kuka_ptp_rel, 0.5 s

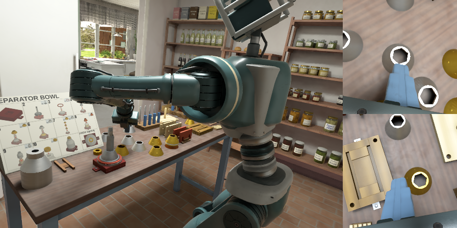R joints 78 69 -87 62 -59 77 -98, 499 -470 124, 16 48 -86, 99 -12 11, 0. L joints 86 42 -107 102 -108 37 19, 522 90 82, 37 -44 -82, -76 -65 0, 0. Torso joints 349. Base. Camera -257 727 470, 61 -74 -28, -75 -65 10

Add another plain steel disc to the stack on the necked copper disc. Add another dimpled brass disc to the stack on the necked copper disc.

R: PTP_REL {A1 -5.81, A2 -5.32, A3 1.24, A4 -14.52, A5 7.64, A6 -4.59, A7 7.91}
L: PTP_REL {A1 -0.07, A2 0.03, A3 0.04, A4 0.00, A5 -0.07, A6 -0.01, A7 0.00}
L: GRIP(3.6)
